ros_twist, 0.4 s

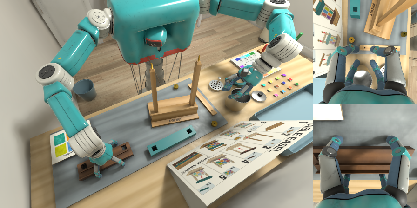R 558 -417 24, 0 0 -100, 65 76 0, 121, tips 0 -68 123, 67 0 123, 0 67 123, -67 0 123. L 532 138 163, -4 -51 -86, -60 -68 43, 39, tips 0 26 123, 26 0 123, 0 -26 123, -26 0 123. Base. Camera 772 -273 646, -52 19 -83, 37 93 -2

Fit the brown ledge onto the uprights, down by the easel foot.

right_twist: {linear: {x: 0.001, y: 0.002, z: -0.001}, angular: {x: 0.00, y: 0.00, z: 0.00}}
right_gripper: {position: 0.105}
right_thumb: {thumb_x: 0.000, thumb_y: 0.018, thumb_z: -0.001}
right_index: {index_x: -0.023, index_y: 0.000, index_z: 0.001}
right_middle: {middle_x: 0.000, middle_y: -0.026, middle_z: -0.001}
right_ring: {ring_x: 0.026, ring_y: 0.000, ring_z: -0.001}
left_twist: {linear: {x: 0.000, y: 0.000, z: 0.000}, angular: {x: 0.00, y: 0.00, z: 0.00}}
left_gripper: {position: 0.039}
left_thumb: {thumb_x: 0.000, thumb_y: 0.000, thumb_z: 0.000}
left_index: {index_x: 0.000, index_y: 0.000, index_z: 0.000}
left_middle: {middle_x: 0.000, middle_y: 0.000, middle_z: 0.000}
left_ring: {ring_x: 0.000, ring_y: 0.000, ring_z: 0.000}
cmd_vel: {linear: {x: 0.000, y: 0.000}, angular: {z: 0.000}}
